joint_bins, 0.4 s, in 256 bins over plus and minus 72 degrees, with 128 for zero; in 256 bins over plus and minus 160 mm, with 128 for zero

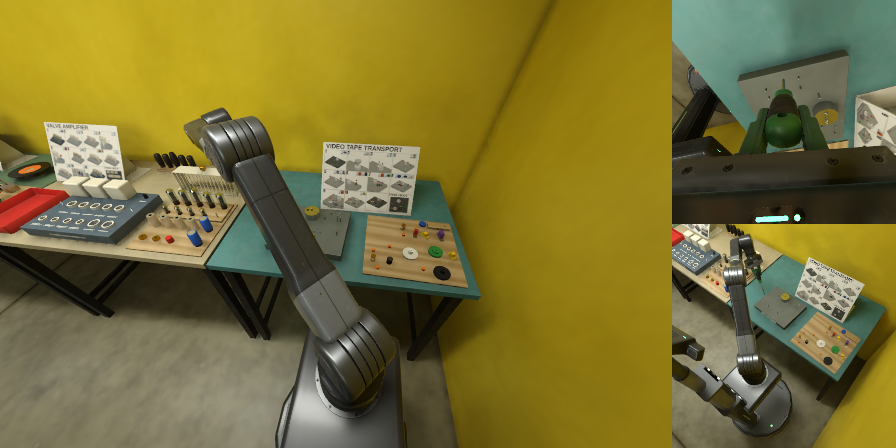R joints -48 57 37 -9 101 -31, 558 403 1062, -6 -29 -95, 98 -21 0, 31. Torso joints 481. Base. Head 8 43. Camera -86 14 1527, 72 10 -69, 14 -99 0

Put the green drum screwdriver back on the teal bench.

123 128 132 120 122 104 50 128 128 128 128 128 128
